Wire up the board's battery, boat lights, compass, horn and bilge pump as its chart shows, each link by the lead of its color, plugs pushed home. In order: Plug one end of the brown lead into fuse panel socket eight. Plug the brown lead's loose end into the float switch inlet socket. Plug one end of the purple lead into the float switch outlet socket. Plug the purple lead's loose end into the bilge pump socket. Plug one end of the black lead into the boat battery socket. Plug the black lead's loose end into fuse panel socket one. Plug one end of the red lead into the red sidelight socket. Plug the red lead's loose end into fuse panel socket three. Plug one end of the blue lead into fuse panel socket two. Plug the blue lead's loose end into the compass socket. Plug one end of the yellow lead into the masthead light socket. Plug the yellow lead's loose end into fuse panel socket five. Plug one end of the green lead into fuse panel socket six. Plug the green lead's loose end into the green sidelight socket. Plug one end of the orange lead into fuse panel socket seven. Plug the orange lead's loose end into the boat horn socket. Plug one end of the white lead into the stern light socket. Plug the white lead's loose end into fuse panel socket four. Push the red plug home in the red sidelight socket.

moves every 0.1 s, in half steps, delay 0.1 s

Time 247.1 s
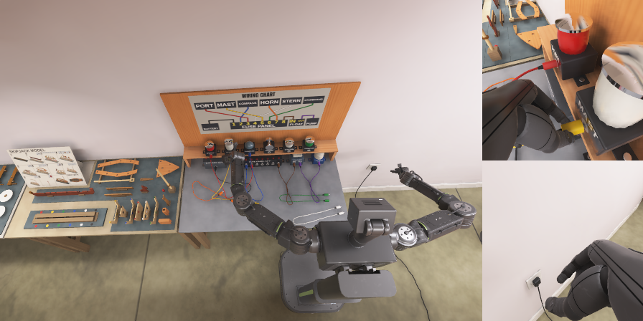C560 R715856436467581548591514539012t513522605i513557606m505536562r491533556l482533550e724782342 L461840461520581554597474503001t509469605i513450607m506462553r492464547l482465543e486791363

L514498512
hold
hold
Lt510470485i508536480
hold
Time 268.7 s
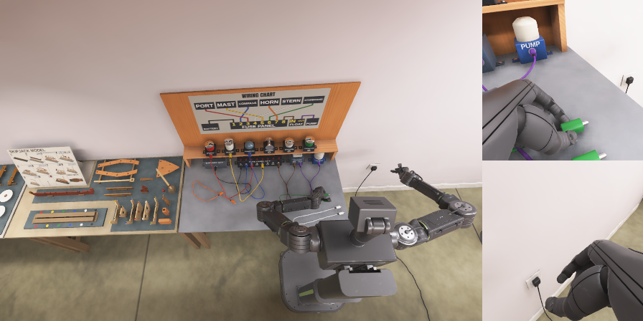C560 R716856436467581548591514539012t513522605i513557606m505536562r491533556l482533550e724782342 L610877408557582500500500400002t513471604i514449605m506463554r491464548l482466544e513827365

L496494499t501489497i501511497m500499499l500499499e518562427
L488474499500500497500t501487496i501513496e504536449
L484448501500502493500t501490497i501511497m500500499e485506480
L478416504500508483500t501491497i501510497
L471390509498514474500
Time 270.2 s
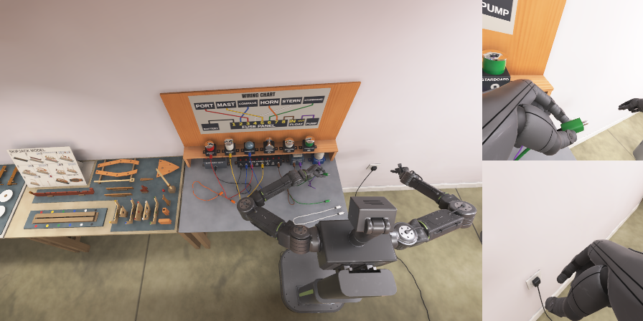C560 R715856436467581548591514539012t513522605i513557606m505536562r491533556l482533550e724782342 L596815415585548479476500403002t513470604i514449605m506462552r491463547l482465543e490805361

L458344522499502492500
L456344520e489434512
L457344519499500492500e495436514
L460344518499498492500
L465342515500496490500
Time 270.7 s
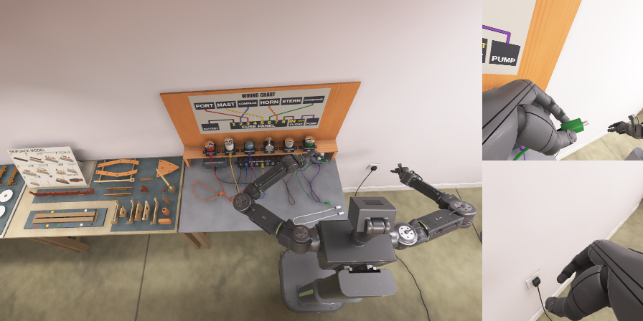C560 R715856436467581548591514539012t513522605i513557606m505536562r491533556l482533550e724782342 L588785420587544478475500403001t513470604i514449605m506462552r491463547l482465543e486791363

L473342510498494489500
L478340507499490487500
L483340503498488486500
L484338501500486486500e518434523
L487338501500486486500t504479491e523430523
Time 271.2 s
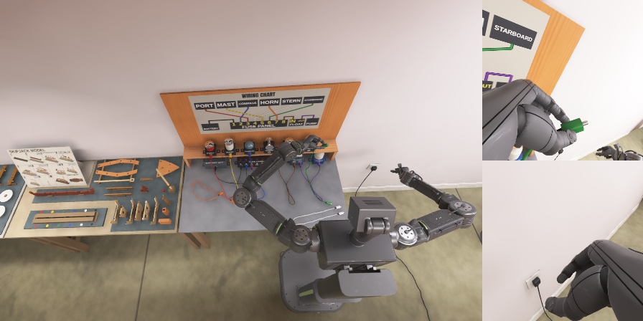C560 R715856436467581548591514539012t513522605i513557606m505536562r491533556l482533550e725782342 L583754423591537482481500402001t513470604i514449605m506462552r491463547l482465543e488780367

L487338501499486484500e523424519
L487340501499486484500
L487338501499486484500
L487338501499486484500
L486338500499486484500
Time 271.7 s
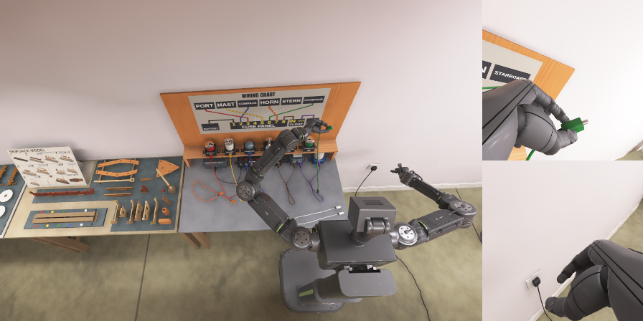C560 R715856436467581548591514539012t513522605i513557606m505536562r491533556l482533550e725782342 L581722424595528490490501401002t514470604i514449605m506462552r491463547l482465543e493765371

L486344500500486486500
L488356499499486487500
L491372499499488487500e544420500
L491396499500490490500e540434496
L494422498500492493500
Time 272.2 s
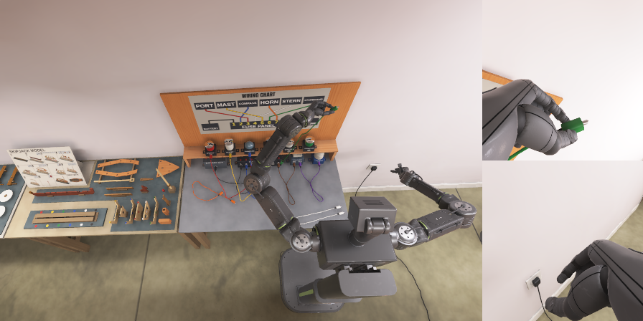C560 R716856436467581548591514539012t513522605i513557606m505536562r491533556l482533550e725782342 L579693425598520498498500400002t514470604i514449605m506462552r491463547l482465543e503749374

L494454498501494496500
hold
Lt502486495i502514495
Lt501491497i500509497
hold
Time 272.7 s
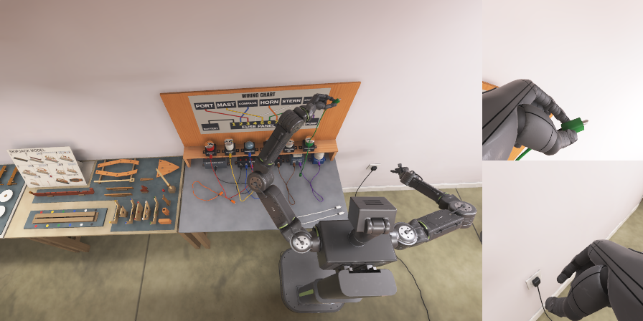C560 R715856436467581548591514539012t513522605i513557606m505536562r491533556l482533550e725782342 L578685425598518501501500400002t514470604i514449605m506462552r491463547l482465543e507742373

Li501509497
L498498496
hold
hold
hold
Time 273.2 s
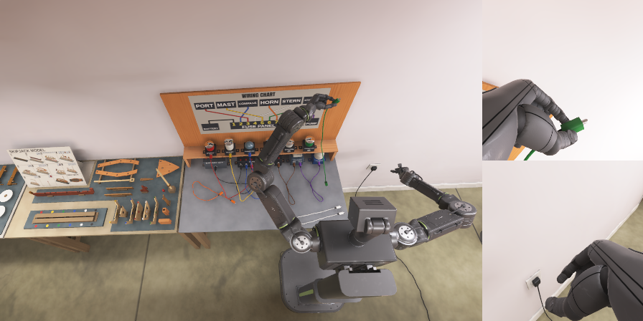C560 R716856436467581548591514539012t513522605i513557606m505536562r491533556l482533550e725782342 L578685425598517501501500400002t514470604i513449605m506462552r491463547l482465543e506742373

hold
hold
hold
hold
hold
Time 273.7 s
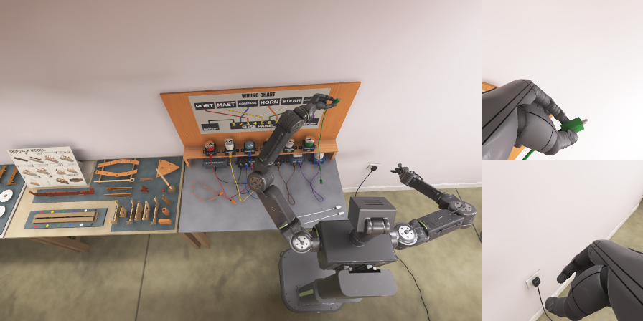C560 R715856436467581548591514539012t513522605i513557606m505536562r491533556l482533550e725782342 L578685425598517501501500400002t514470604i513449605m506462552r491463547l482465543e506742373

hold
hold
hold
hold
hold
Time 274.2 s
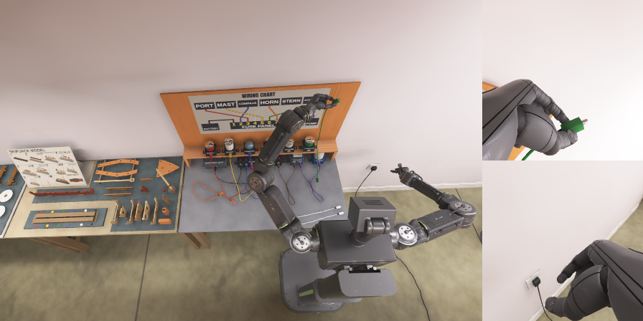C560 R715856436467581548591514539012t513522605i513557606m505536562r491533556l482533550e725782342 L578685425598517501501500400002t514470604i513449605m506462552r491463547l482465543e506742373

hold
hold
hold
hold
hold
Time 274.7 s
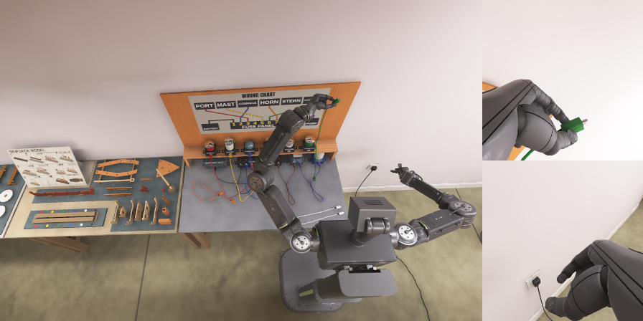C560 R715856436467581548591514539012t513522605i513557606m505536562r491533556l482533550e725782342 L578685425598517501501500400002t514470604i513449605m506462552r491463547l482465543e506742373

Lt500491498
hold
hold
hold
hold
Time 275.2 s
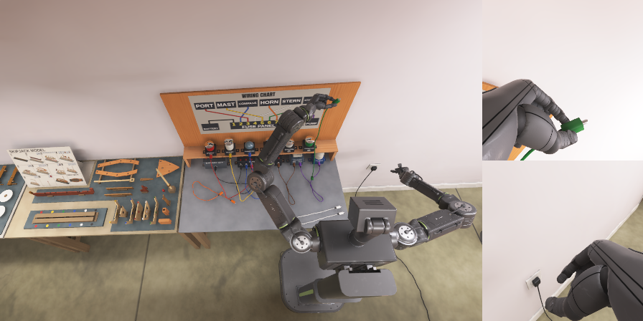C560 R715856436467581548591514539012t513522605i513557606m505536562r491533556l482533550e725782342 L578685425598517501501500400003t513471605i513449605m506462552r491463547l482465543e506742373

hold
hold
hold
hold
hold
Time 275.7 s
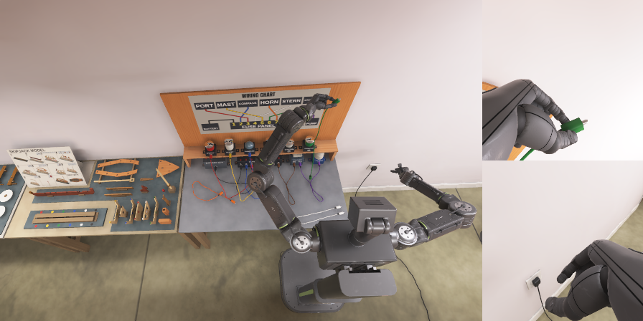C560 R715856436467581548591514539012t513522605i513557606m505536562r491533556l482533550e725782342 L578685425598517501501500400003t513471605i513449605m506462552r491463547l482465543e506742373

hold
hold
hold
hold
hold
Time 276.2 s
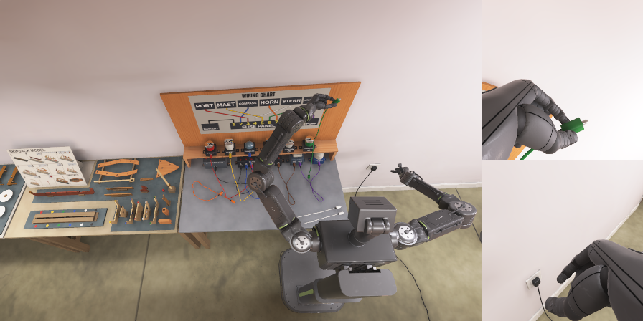C560 R715856436467581548591514539012t513522605i513557606m505536562r491533556l482533550e725782342 L578685425598517501501500400003t513471605i513449605m506462552r491463547l482465543e506742373

hold
hold
hold
hold
hold
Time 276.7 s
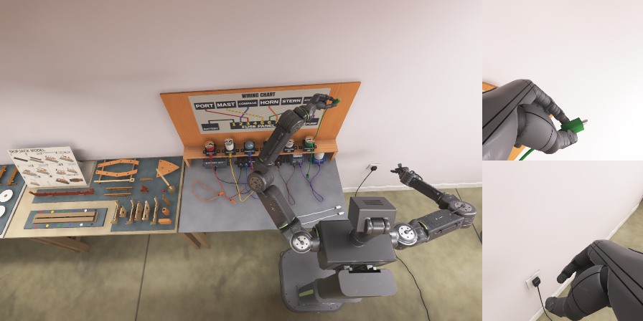C560 R715856436467581548591514539012t513522605i513557606m505536562r491533556l482533550e725782342 L578685425598517501501500400003t513471605i513449605m506462552r491463547l482465543e506742373

hold
hold
hold
hold
hold
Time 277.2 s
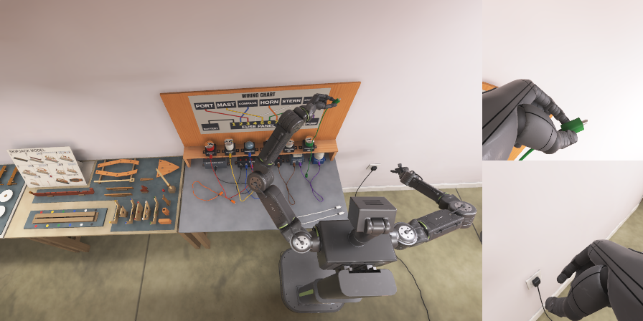C560 R715856436467581548591514539012t513522605i513557606m505536562r491533556l482533550e725782342 L578685425598517501501500400003t513471605i513449605m506462552r491463547l482465543e506742373

hold
hold
hold
hold
hold
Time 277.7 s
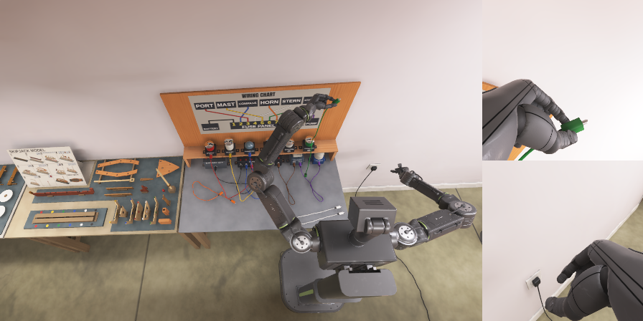C560 R715856436467581548591514539012t513522605i513557606m505536562r491533556l482533550e725782342 L578685425598517501501500400003t513471605i513449605m506462552r491463547l482465543e506742373

hold
hold
hold
hold
hold
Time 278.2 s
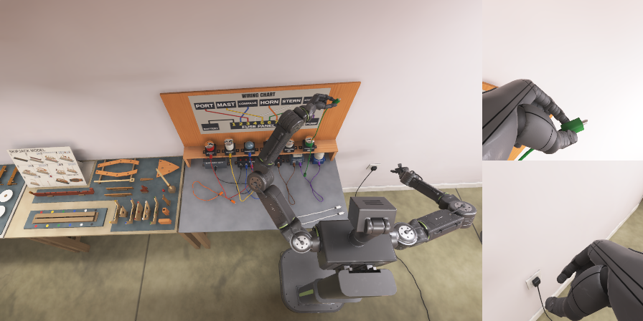C560 R715856436467581548591514539012t513522605i513557606m505536562r491533556l482533550e725782342 L578685425598517501501500400003t513471605i513449605m506462552r491463547l482465543e506742373

hold
hold
hold
hold
hold
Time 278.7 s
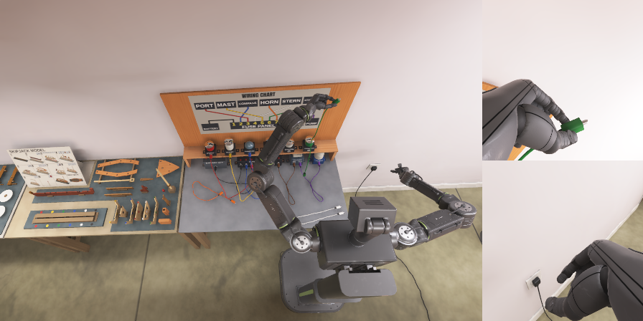C560 R715856436467581548591514539012t513522605i513557606m505536562r491533556l482533550e725782342 L578685425598517501501500400003t513471605i513449605m506462552r491463547l482465543e506742373

hold
hold
hold
hold
hold
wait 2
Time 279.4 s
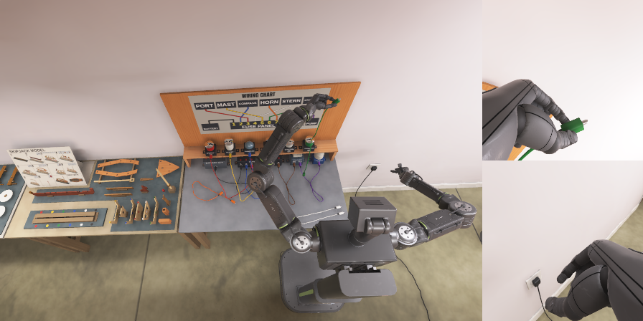C560 R715856436467581548591514539012t513522605i513557606m505536562r491533556l482533550e725782342 L578685425598517501501500400003t513471605i513449605m506462552r491463547l482465543e506742373

hold
hold
hold
hold
hold
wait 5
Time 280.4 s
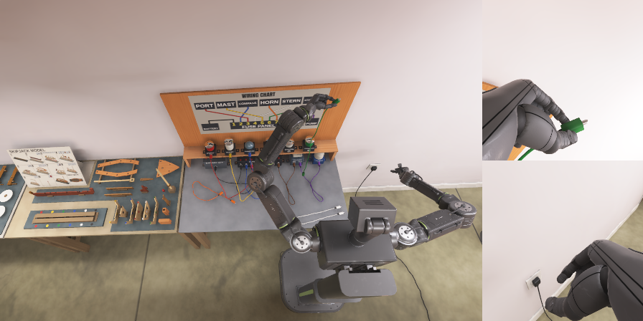C560 R715856436467581548591514539012t513522605i513557606m505536562r491533556l482533550e725782342 L578685425598517501501500400003t513471605i513449605m506462552r491463547l482465543e506742373

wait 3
B500498500
B500489500
B499477500
B499464500
B499454500
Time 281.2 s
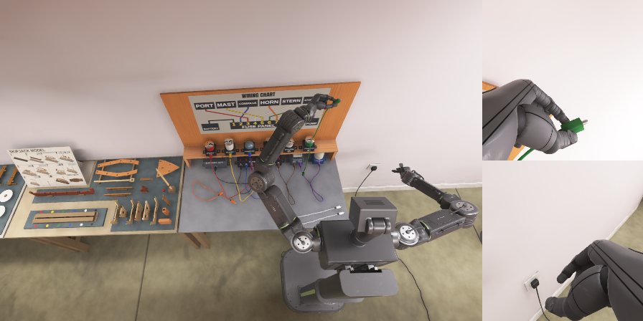C560 R719855436468581548591513539012t513522605i513557606m505536562r491533556l482533550e729782342 L580685425599517501501500400003t513471605i513449605m506462552r491463547l482465543e511742373

B499446500
B498443501
B498443501
B499446500
B499452500
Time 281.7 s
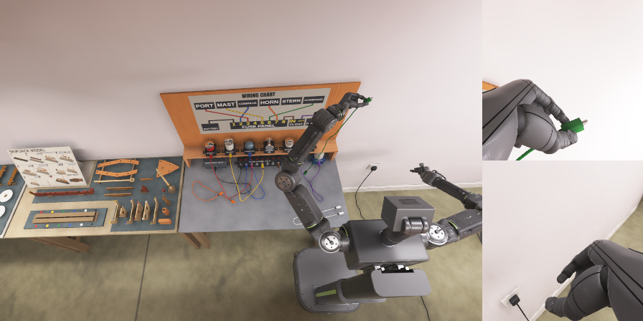C560 R748857436467581548591514539012t513522605i513557606m505536562r491533556l482533550e756782341 L611685425598518501501500400003t513471605i513449605m506462552r491463547l482465543e538742372

B499462500
B499473500
B500486500
hold
hold
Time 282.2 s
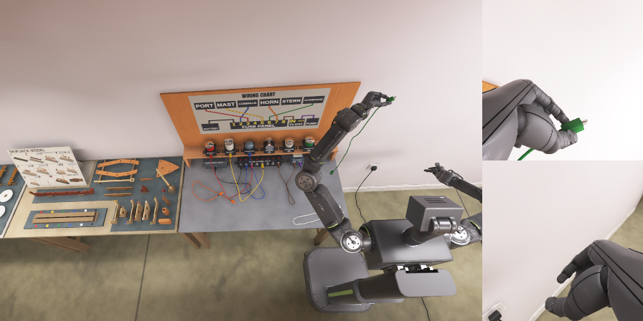C560 R766857436467581548591514539012t513522605i513557606m505536562r491533556l482533550e774782341 L629685425598518501501500400003t513471605i513449605m506462552r491463547l482465543e556743372

hold
hold
hold
hold
hold
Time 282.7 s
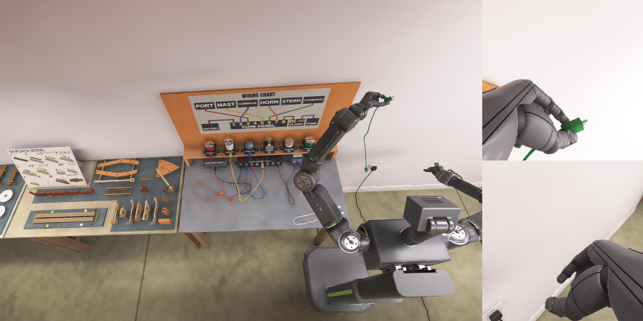C560 R765856436467581548591514539012t513522605i513557606m505536562r491533556l482533550e774782341 L628685425598517501501500400003t513471605i513449605m506462552r491463547l482465543e556742372

hold
hold
hold
hold
hold
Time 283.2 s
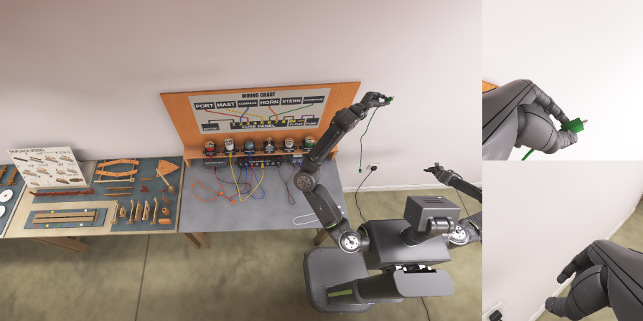C560 R765856436467581548591514539012t513522605i513557606m505536562r491533556l482533550e774782341 L628685425598517501501500400003t513471605i513449605m506462552r491463547l482465543e556742372

hold
hold
hold
hold
hold
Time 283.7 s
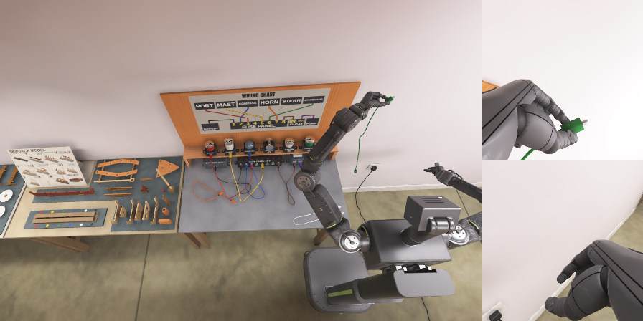C560 R765856436467581548591514539012t513522605i513557606m505536562r491533556l482533550e774782341 L628685425598517501501500400003t513471605i513449605m506462552r491463547l482465543e556742372

hold
hold
hold
hold
hold
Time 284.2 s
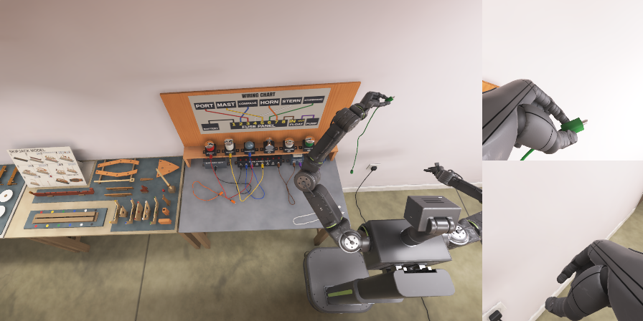C560 R765856436467581548591514539012t513522605i513557606m505536562r491533556l482533550e774782341 L628685425598517501501500400003t513471605i513449605m506462552r491463547l482465543e556742372

hold
hold
hold
Lt501490496
hold
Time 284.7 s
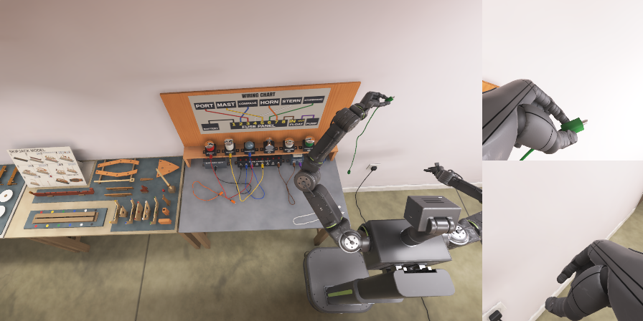C560 R765856436467581548591514539012t513522605i513557606m505536562r491533556l482533550e774782341 L628685425598517501501500400003t513471605i513449605m506462552r491463547l482465543e556742372

hold
hold
hold
hold
hold
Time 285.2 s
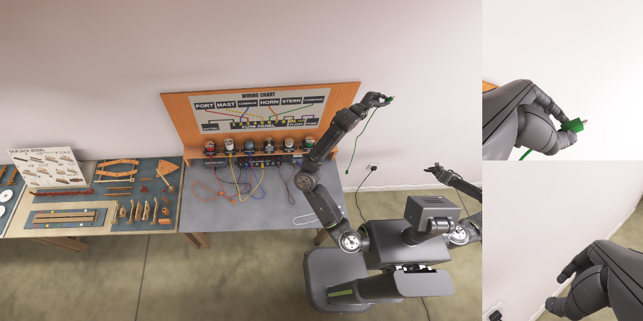C560 R765856436467581548591514539012t513522605i513557606m505536562r491533556l482533550e774782341 L628685425598517501501500400003t513471604i513449605m506462552r491463547l482465543e556742372

hold
hold
hold
hold
hold
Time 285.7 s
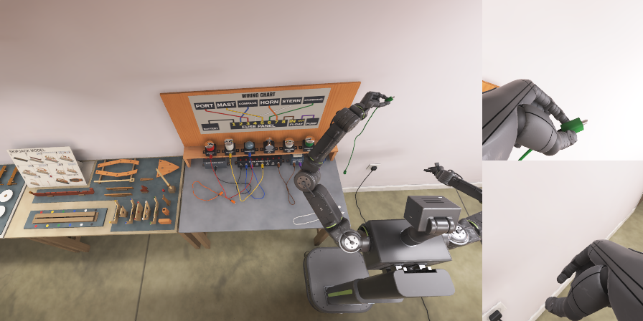C560 R765856436467581548591514539012t513522605i513557606m505536562r491533556l482533550e774782341 L628685425598517501501500400003t513471604i513449605m506462552r491463547l482465543e556742372

hold
hold
hold
hold
hold
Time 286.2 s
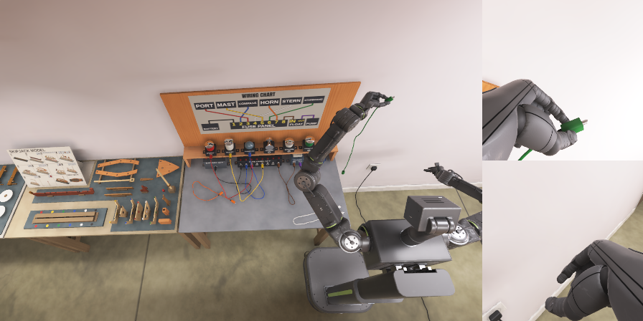C560 R765856436467581548591514539012t513522605i513557606m505536562r491533556l482533550e774782341 L628685425598517501501500400003t513471604i513449605m506462552r491463547l482465543e556742372

hold
hold
hold
hold
hold
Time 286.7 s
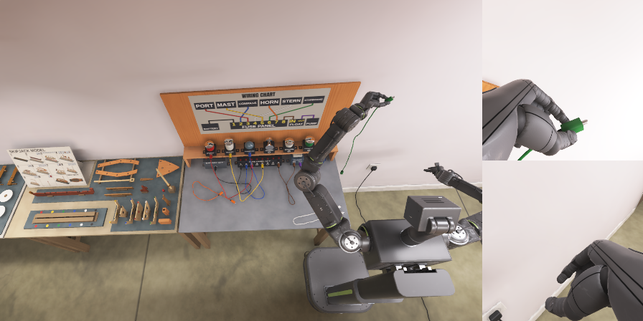C560 R765856436467581548591514539012t513522605i513557606m505536562r491533556l482533550e774782341 L628685425598517501501500400003t513471604i513449605m506462552r491463547l482465543e556742372

hold
hold
hold
hold
hold
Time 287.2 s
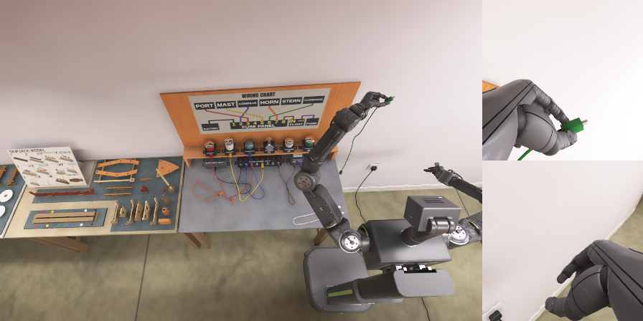C560 R765856436467581548591514539012t513522605i513557606m505536562r491533556l482533550e774782341 L628685425598517501501500400003t513471604i513449605m506462552r491463547l482465543e556742372

hold
hold
hold
hold
hold
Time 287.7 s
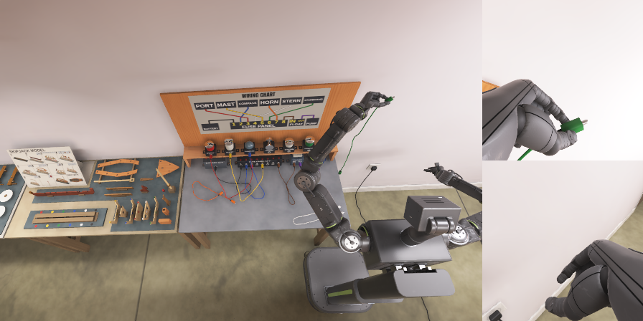C560 R765856436467581548591514539012t513522605i513557606m505536562r491533556l482533550e774782341 L628685425598517501501500400003t513471604i513449605m506462552r491463547l482465543e556742372

hold
hold
hold
hold
hold
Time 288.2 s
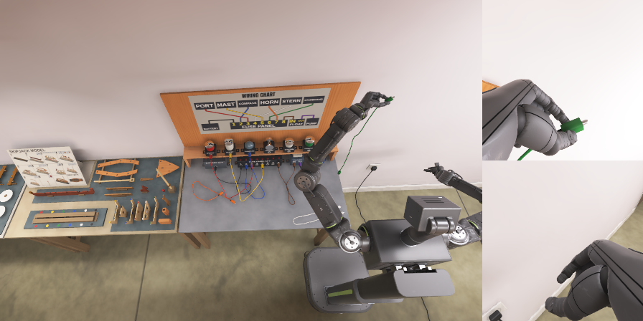C560 R765856436467581548591514539012t513522605i513557606m505536562r491533556l482533550e774782341 L628685425598517501501500400003t513471604i513449605m506462552r491463547l482465543e556742372

hold
hold
hold
hold
hold
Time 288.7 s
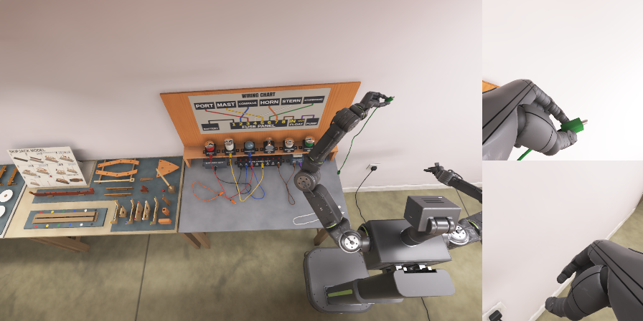C560 R765856436467581548591514539012t513522605i513557606m505536562r491533556l482533550e774782341 L628685425598517501501500400003t513471604i513449605m506462552r491463547l482465543e556742372

hold
hold
hold
hold
hold
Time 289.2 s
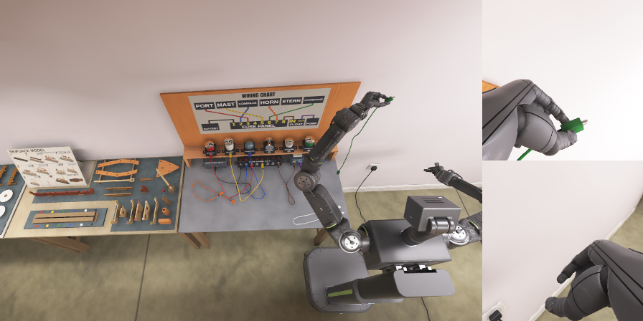C560 R765856436467581548591514539012t513522605i513557606m505536562r491533556l482533550e774782341 L628685425598517501501500400003t513471604i513449605m506462552r491463547l482465543e556742372

hold
hold
hold
Lt500491498
hold
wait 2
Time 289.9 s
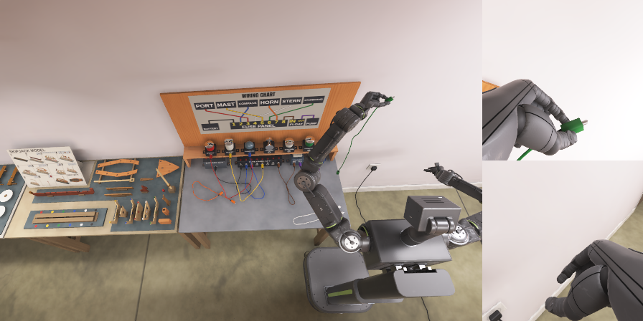C560 R765856436467581548591514539012t513522605i513557606m505536562r491533556l482533550e774782341 L628685425598517501501500400003t513471605i513449605m506462552r491463547l482465543e556742372

hold
hold
hold
hold
hold
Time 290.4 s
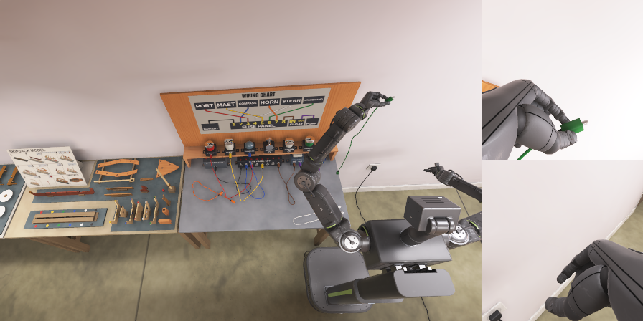C560 R765856436467581548591514539012t513522605i513557606m505536562r491533556l482533550e774782341 L628685425598517501501500400003t512471605i513449605m506462552r491463547l482465543e556742372

L487500491500498500500
L473500486499494502500
L456502479500492503500
L440506470499488504500
L423512460499484504500t502490497
L406516453498480506500t502489496i502511496
